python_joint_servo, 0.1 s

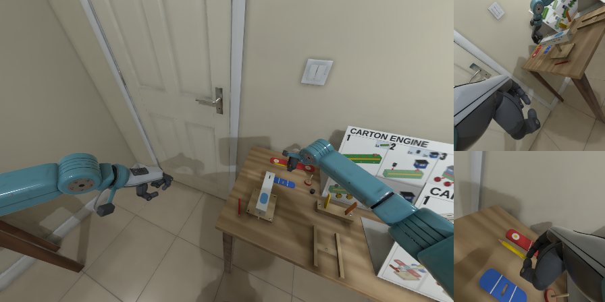R joints 58 33 -52 75 33 -63 57, 648 -255 53, 3 18 -98, 95 -32 -3, 0, tips 18 36 106, 19 53 108, 7 44 66. L joints 72 76 -80 127 66 -41 14, 437 238 134, 6 -5 -100, -74 67 -8, 5, tips 18 -32 107, 18 -62 108, 7 -44 74. Torso joints 287. Base. Head 3 41. Camera 160 4 571, 75 4 -66, 5 -100 0
right.servo_j([1.015, 0.580, -0.906, 1.305, 0.578, -1.104, 0.989])
right.gripper.move(0.000)
right.move_thumb(0.018, 0.036, 0.106)
right.move_index(0.019, 0.053, 0.108)
right.move_middle(0.007, 0.044, 0.066)
left.servo_j([1.259, 1.325, -1.390, 2.210, 1.160, -0.711, 0.245])
left.gripper.move(0.005)
left.move_thumb(0.018, -0.032, 0.107)
left.move_index(0.018, -0.062, 0.108)
left.move_middle(0.007, -0.044, 0.074)
torso.move(0.287)
base.move(0.000, 0.000, 0.000)
head.move(0.050, 0.719)

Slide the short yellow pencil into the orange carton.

right.servo_j([1.020, 0.581, -0.904, 1.308, 0.583, -1.112, 0.986])
right.move_thumb(0.018, 0.039, 0.105)
right.move_index(0.020, 0.050, 0.106)
right.move_middle(0.007, 0.045, 0.066)
left.move_thumb(0.018, -0.033, 0.107)
